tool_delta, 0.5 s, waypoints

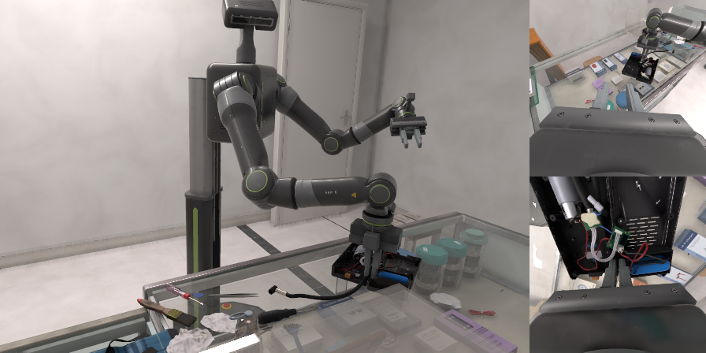R 273 447 805, 1 100 1, 86 0 -51, 5. L 486 195 1188, -9 48 -87, -98 11 16, 30. Camera 478, 1 26 96, 100 -4 0

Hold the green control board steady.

R491488500500499509495 L500500500
